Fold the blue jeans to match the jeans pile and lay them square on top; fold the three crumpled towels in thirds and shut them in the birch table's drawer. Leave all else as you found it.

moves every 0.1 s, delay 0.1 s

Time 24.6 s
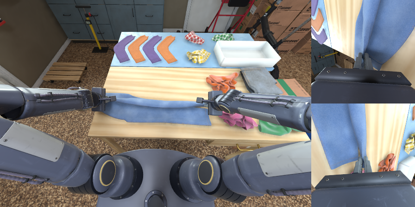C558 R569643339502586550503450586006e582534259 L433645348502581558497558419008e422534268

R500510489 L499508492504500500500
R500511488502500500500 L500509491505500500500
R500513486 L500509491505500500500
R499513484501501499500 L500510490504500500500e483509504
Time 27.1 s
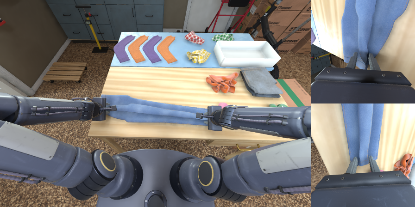C558 R569654323501590543503457590035e582534259 L432653339502585553497553415034e414537269

hold
hold
L500499499
hold
R500499499
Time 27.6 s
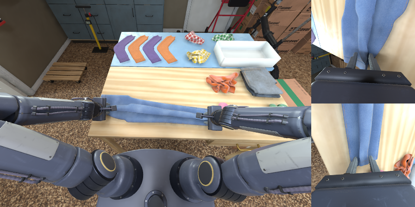C558 R569654323501590543503457590035e582534259 L432653339502585553497553415034e414537269

hold
hold
R500495501498503500509 L500496499498498500510
R500491502497505501500 L501492501496496498500
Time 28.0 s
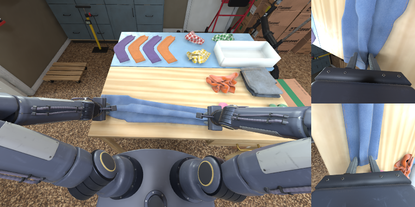C558 R569654323502590543504457590035e582534259 L432653338502585552497552415034e414537269

R499490502497505502500 L502489503496495498500
R499489501496505503520 L503489502496495498520
R498486502494507503500 L505488502494493497500
R497484504493509504512 L506485503493491496513
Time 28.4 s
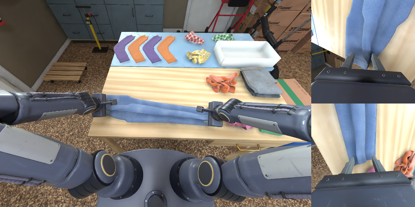C558 R568650324502592538511462592054e581534256 L433649340501588548504548412052e418535266

R496486505493510504500 L507487503491491495500
R495489505492512504505 L509490503490489494506
R494495505494514504500 L510495504492487495500
R493498506496515503505 L510498506495485496505
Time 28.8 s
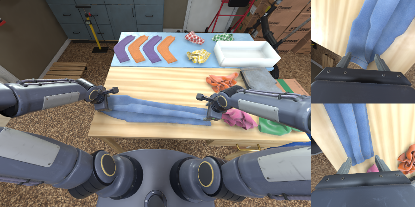C558 R566643327502597526530475592072e581533256 L437643342501594535523534409072e418535266

R492500507497516503500 L510500506496484496500
R491500508497517503506 L511500506496483497506
R490500508497517503500 L513500507495483497500
R489500509497517503506 L514500507495483496506
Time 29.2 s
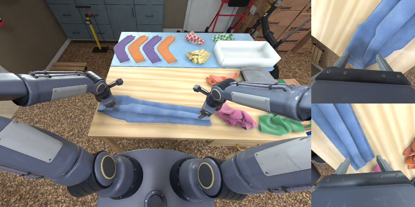C558 R563643330503598520554482582083e581534262 L442643345498596528547526415083e418536273

R487500509497517503500 L514500507496483496500e499506520
R486500508497517503506 L514500507496483497506e500506520
R486500508497518503500 L515501507495482497500e504506520
R487500508497518503506 L516501506495482496505e506506519
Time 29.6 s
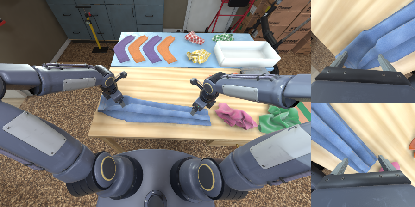C558 R557644335503599515574488566094e580535270 L448644348497598520569517430095e418539281

R487500508497518503500 L515500505496483496500
R487501507497518503505 L515499505496483497506
R487501505497517502500 L515500504495483497500
R488500504497517502505 L514501504495483497504
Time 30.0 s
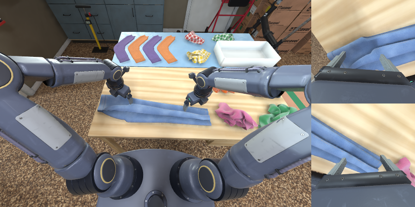C558 R551644338502600509590494543105e577536277 L455644351497599512586508450106e421541289

R489500504498516503500 L512501503496483497500
R491501503498516503500 L511501502496485497500
R493505502498516502500 L509504501497487498500
R494509501498515501500 L508508501498488499500
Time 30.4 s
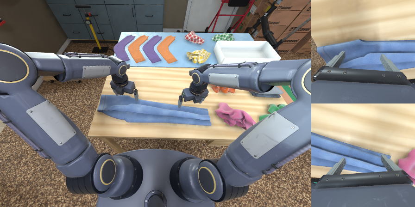C558 R547645340500600505598499519110e575537282 L460645352500600505596501472110e424543294

R494512500498514500500 L508512501498489499500
R494515500498514500500 L508515500498489500500
R495516500498514501500 L506516500498490500500
R496516500498513501500 L506516500499491500500
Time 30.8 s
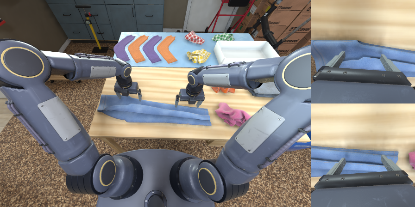C558 R544651340500600501600500497110e572539288 L463651353500600501599501489110e427545300

R498509500499508500500 L504509500499494500500
R499503499 L501503499
hold
hold
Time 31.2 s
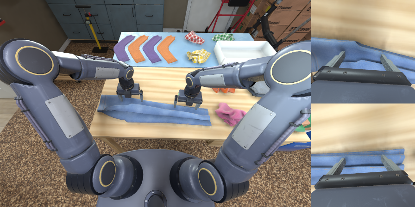C558 R543654340500600499599500487110e570541292 L465654353500600500600500497110e429547303

R500502496 L500502495
R500505492500499500500 L501504491501500499500
R500504490 L500503490
R500502490501499500500 L499501489
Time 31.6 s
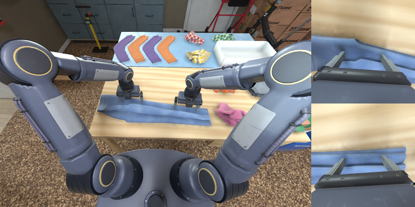C558 R543656338500600499599500488110e570541292 L465656350501600500600500496110e428546303

R500500490 L500500487
R500499488500499500500 L500500486
R499499488 L500499486
R499500488500498500500 L500499485
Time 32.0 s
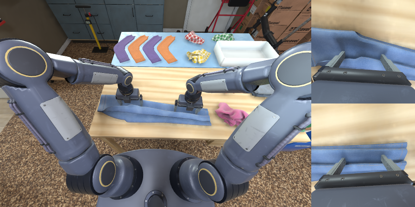C558 R543656334500600500599500489110e570539289 L465656345501600501600499496110e428545300

R500499489 L499499485
R500499488500499500500 L499500485
R500499488500499500500 L500500484
R500500488500499500500 L500499484
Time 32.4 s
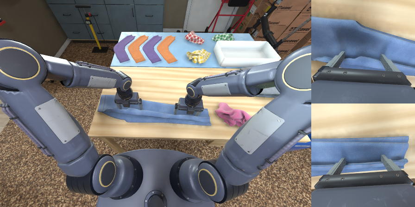C558 R543656329500600500600500491110e570538287 L464656339501600501600499496110e427543297

R499500488500499500500 L499499484
R499499488500499500500 L499500484
R500499488500498500500 L499500484
R500499488 L499499485
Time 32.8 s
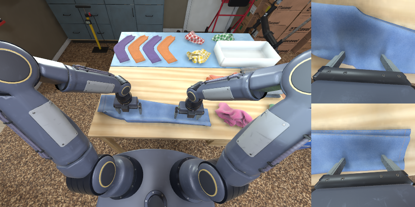C558 R543656325500600500600500492110e571537284 L464656333501600501600499496110e427541293

R499499489500499500500 L500499486
R499500489500499500500 L500499486
R500500490 L500499487
R500499490500499500500 L500499487
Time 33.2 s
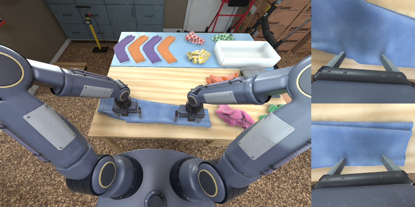C558 R542656320500600500600500495110e571536281 L464656326501600501600499496110e427539290

R500499490500498500500 L499499487
R500499492 L499499489
R500499495
hold
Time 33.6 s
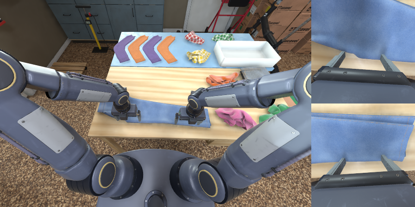C558 R542656316500600500600500496110e572535279 L464656322501600501600499496110e426538286

L500500499
hold
R500499499 L500499499
R501487499 L498487499
R502472499500500500492 L494473499500500501493
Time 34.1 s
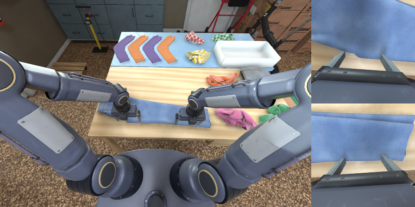C558 R542655316500600500600500496110e572535278 L463655321501600500600499496110e426538286

R505474499 L489475500
R508485501500500500481 L485484503499501500481
R513495504 L477492510
R518497506500500500476 L469494517500500500470
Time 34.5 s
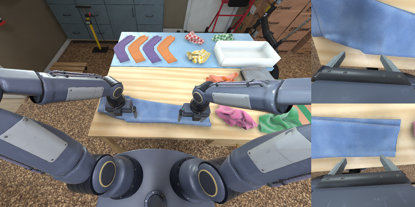C558 R545646317500600500600500496097e575533269 L458646323500600500600500495103e423535277

R522498507 L463496521
R525498508500500500488 L460497525500500500486
R525499509 L460498526
R524499510500500500488 L461499527501500501488
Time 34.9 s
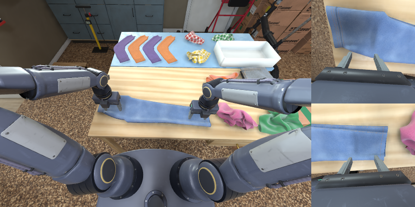C558 R555646320500600500600500497068e577534267 L441645333501600499600499496068e421536276

R521502509 L467502525501500501500e490509514
R518506508500500499490 L474506522500500501490
R516510508 L477512522
R513512508 L482516520
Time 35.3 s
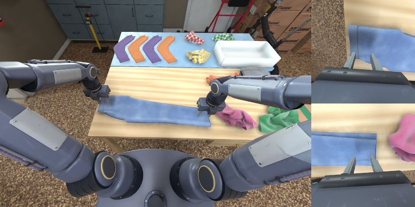C558 R563647324500600500600500497045e579535270 L429646343500600499600500496045e417540282

R508509504 L489511513
R503503501 L496503504
hold
L500499499
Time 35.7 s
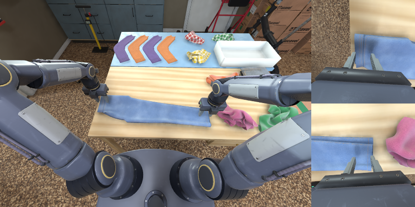C558 R567651326500600499600500497045e579536273 L424651349500600499600500496045e415543288

L500500500
R500504499 L500504500
R499509497501501501500 L500509499501499499500
R499512497 L500512499
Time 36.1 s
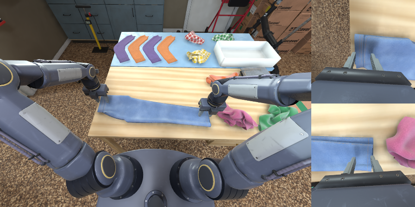C558 R567652326500600500600500497045e579536274 L423652349500600500600500496045e415544289

R500512497 L501512499
R500508498 L501508500
hold
L500499499
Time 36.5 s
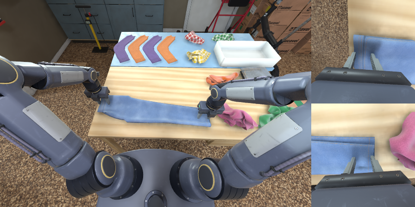C558 R567657325499600500600501496045e579537277 L424657349500600500600500496045e414545291

hold
hold
R500500499 L500500499
R500502499 L500502499
L500503499
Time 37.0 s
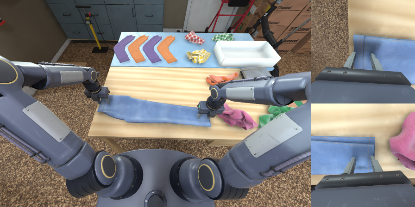C558 R567657326499600500600501496045e579537277 L423657349500600500600500496045e414545291

R500502499 L500503499
R500503499 L500502499
R500503499 L500502499
R500502499 L500502499
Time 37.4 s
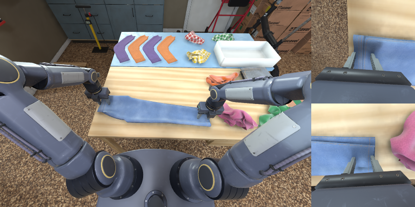C558 R567658326499600500600501496045e579537278 L423658349500600500600500496045e414546292

R500502499500500500494 L500502499500500500494
R500502499
R500502499 L500502499
hold
hold
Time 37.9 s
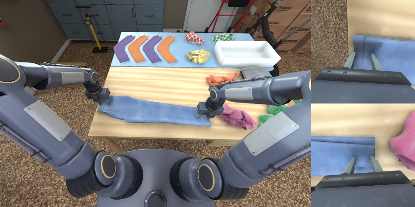C558 R567658326500600500600500496045e579537279 L423658350500600501600500496045e414546293

hold
R500502499500500500493 L500502499500500500493
R499502499 L501502499
R498502499500500500494 L501502499500500500493
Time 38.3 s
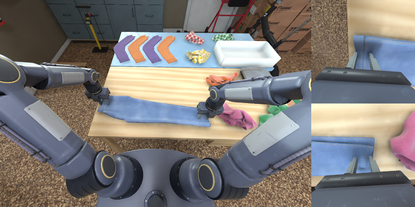C558 R567658326500600501600500496034e579538279 L424658350500600501600500496034e414546293

L501502499
R498502499500500501493 L502502499500500500492
hold
R498502499500500500494 L502502498500500500492
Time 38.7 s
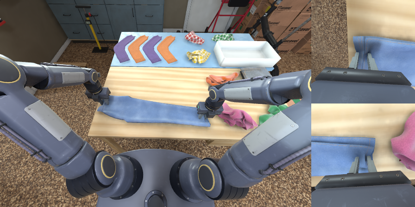C558 R566658326500600501600500496023e579538280 L424658350500600501600500497024e414546293

L502502498
R498501498500500500493 L502503499500500500490
R498501498 L502503499499500500492
R498502499500500500497 L501503498499500500495
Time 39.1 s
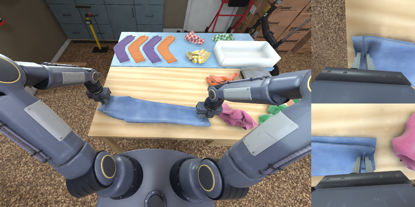C558 R566658326500600501600500496012e578537280 L425658350500600501600500497015e415546293

R498502499 L501502498500500500500
R498502499 L501502498500500500494
L502502499
R498502499 L502502499500500500495
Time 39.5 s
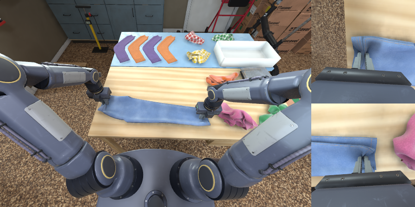C558 R565658326500600501600500496007e578537280 L425658350500600501600500497010e415546293

R497502498 L502502499500500500495
L502502498500500500495
R498502499500500501495
hold
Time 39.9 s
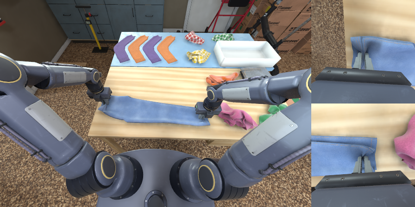C558 R564658326500600501600500496007e578537280 L426658350500600501600500497009e415546293

hold
hold
L501503499
hold
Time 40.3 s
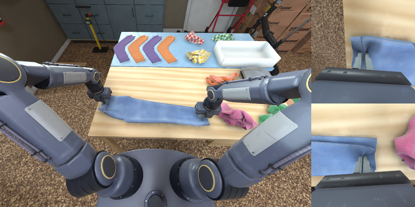C558 R564658326500600501600500496003e578537280 L426658350500600501600500497009e415546293

hold
R500502499500500500510
R502502498500500500517
R503501498
R504501498499500500528
R504501499
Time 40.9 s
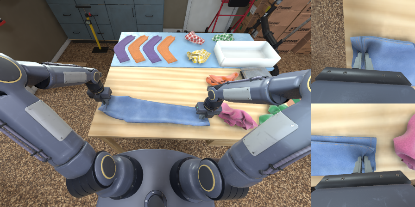C558 R565658326500600501600500496007e578537280 L426658350500600501600500497009e415546293

R503501499500500500520
R503501499
R504500498500500500509
R504500498
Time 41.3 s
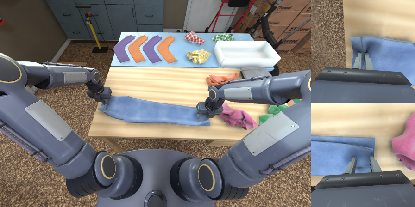C558 R566658326500600500600500496047e579537279 L426658350500600501600500497009e415546293

R503500499
R502500499
hold
hold
R501494499500500501500
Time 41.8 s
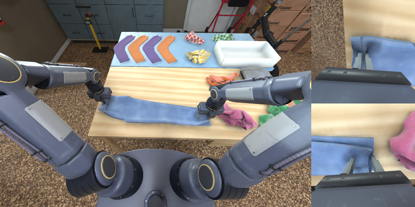C558 R567658325500600500600500496050e579537279 L426658350500600501600500497009e415546293

R502489499500500502500
R504489500500500503500
R506493500500500503500
R508498499500500504500
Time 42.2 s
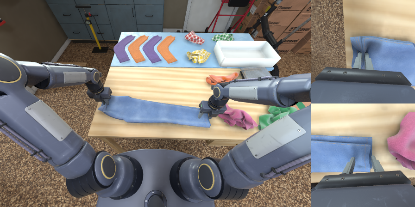C558 R568655325497600500600503496050e580537275 L426658350500600501600500497009e415546293

R508501499500500505500
R506501499
hold
hold
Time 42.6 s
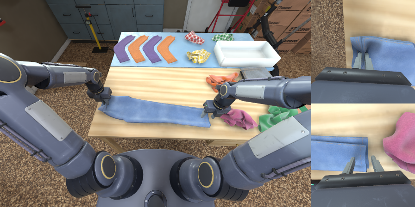C558 R571655325491600500600509496050e582537274 L426658350500600501600500497009e415546293

R500500500500500500503
R499502500
R498505499500501501506
R497506499
R497505500
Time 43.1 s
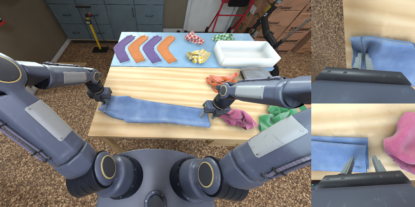C558 R571655325491600500600509496056e582538275 L426658350500600501600500497009e415546293

R498503500
hold
hold
hold
R500501499
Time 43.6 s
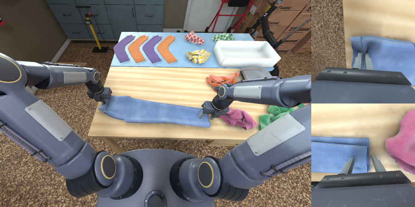C558 R570657326490600500599509495056e582538277 L426658350500600501600500497009e415546293

R500502499
R500502499
R500502499
R500503499
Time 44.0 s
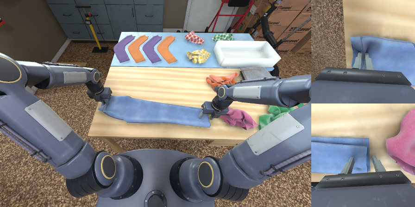C558 R570658325490600500599510495056e582538277 L426658350500600501600500497009e415546293

R499503499
R499503499
R499503499500500500494
hold
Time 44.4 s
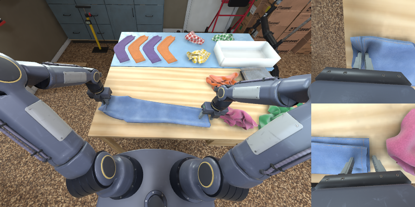C558 R570659326491600500599509495056e582538278 L426658350500600501600500497009e415546293

R499502499
hold
hold
R500502499
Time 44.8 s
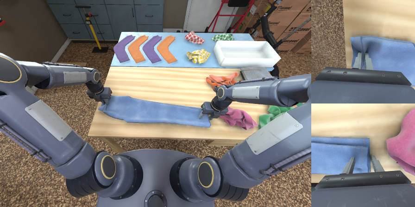C558 R570659326491600500599509495050e582538278 L426658350500600501600500497009e415546293

R500502499500499501493
R499502499
R498502499500500501493
R496502499
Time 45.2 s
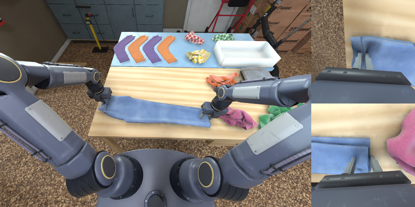C558 R570659326490600500599510496044e582539278 L426658350500600501600500497009e415546293

R496502499500500501493
R496502499500499502500
R497502499500500502493
R497502499501500501500
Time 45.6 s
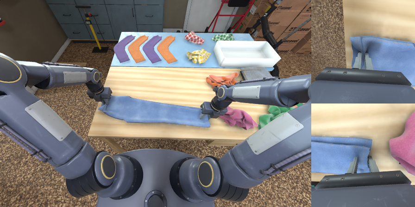C558 R568659326488599500599512496027e583539278 L426658350500600501600500497009e415546293

R497502499501500501493
R496502499
R497502499500500501492
R497502499
